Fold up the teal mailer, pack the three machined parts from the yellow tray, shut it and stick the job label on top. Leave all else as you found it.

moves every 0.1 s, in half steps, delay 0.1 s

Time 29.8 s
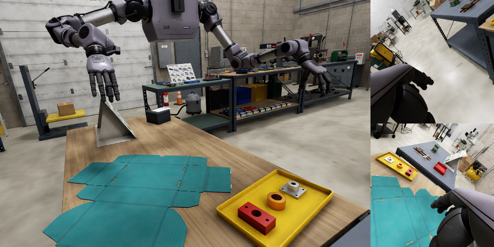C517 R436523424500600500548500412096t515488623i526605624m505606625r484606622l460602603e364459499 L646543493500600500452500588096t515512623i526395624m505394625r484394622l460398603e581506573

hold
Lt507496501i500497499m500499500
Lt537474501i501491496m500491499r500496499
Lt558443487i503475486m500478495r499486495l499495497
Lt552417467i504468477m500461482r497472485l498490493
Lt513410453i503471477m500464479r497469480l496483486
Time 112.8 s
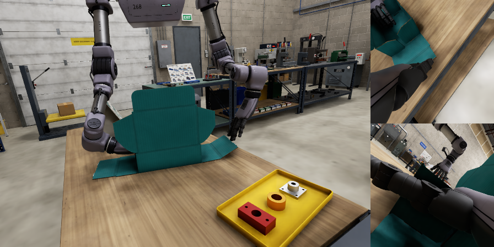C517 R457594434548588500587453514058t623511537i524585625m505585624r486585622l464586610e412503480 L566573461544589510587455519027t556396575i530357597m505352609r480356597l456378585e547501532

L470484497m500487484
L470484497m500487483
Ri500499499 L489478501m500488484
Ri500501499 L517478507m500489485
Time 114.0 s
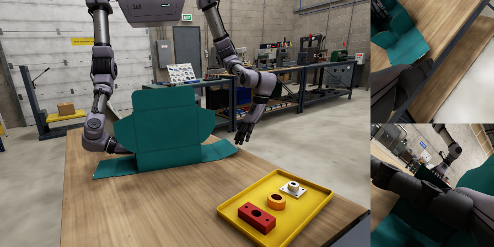C517 R457594434548588500587453514059t623511537i524585626m505585624r486585622l464586610e412503480 L575580462542590509588457519030t556396575i530357597m505347601r480356597l456378585e553499531

Ri500500499
hold
L499506503501500502500
Ri500499499 L499520503500500504500
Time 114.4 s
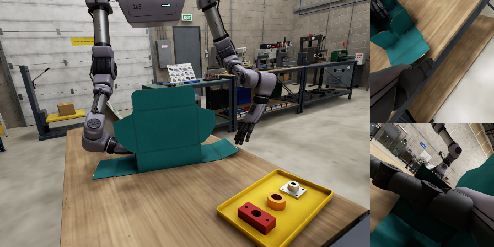C517 R457594434547588500587453514059t623511537i524586625m505585624r486585622l464586610e412503480 L575581462541591509589458519030t556396575i530357597m505347601r480356597l456378585e553499531

L498528501498500505500
Ri500498500 L492524502498500505500
Ri500498502 L482516500497500508500
Ri499495502 L474512497497500513500m500501501
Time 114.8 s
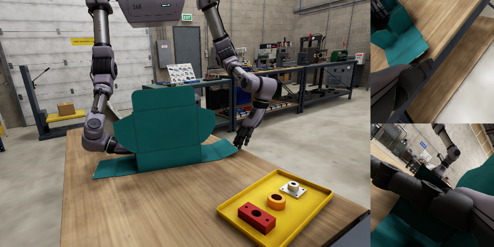C517 R456594434547588500587453514059t623511537i524585624m505585624r486585622l464586610e412503481 L573585462538592508590461519030t556396575i530357597m505347601r480356597l456378585e553499529

Ri499494502 L471514496498500514500m500501502
L472512498497500517500
L467512496496498522500
Ri500496499 L455516496496498522500i500499498
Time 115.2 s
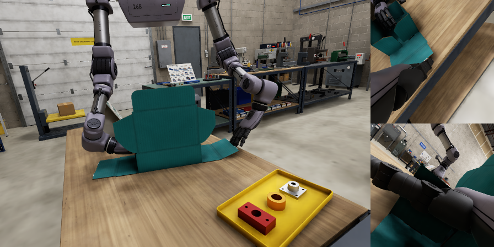C517 R457594434548588500587452514057t623511537i524584626m505583625r486585622l464586610e412503480 L568587461527596506594473520026t556396575i530359600m505351607r480358599l456378585e553500527

Ri500499499 L450516494497500521500m500496496r500498499
L457514495497500521500
Ri500500499 L459512494495500521500
L460506496496500518500
